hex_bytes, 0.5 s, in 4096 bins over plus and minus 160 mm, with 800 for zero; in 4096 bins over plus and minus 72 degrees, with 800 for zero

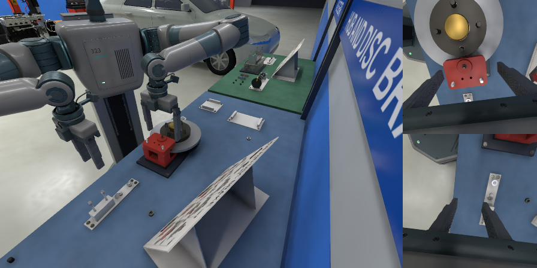R -353 461 431, 0 100 1, 88 1 -47, 57. L -142 455 584, 0 100 0, 88 0 -48, 126. Base. Camera 607, 1 62 79, 100 -2 0

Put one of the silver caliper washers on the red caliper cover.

9B2AE3AB77FB7F8800B65C9BB4174C800800800049800800800
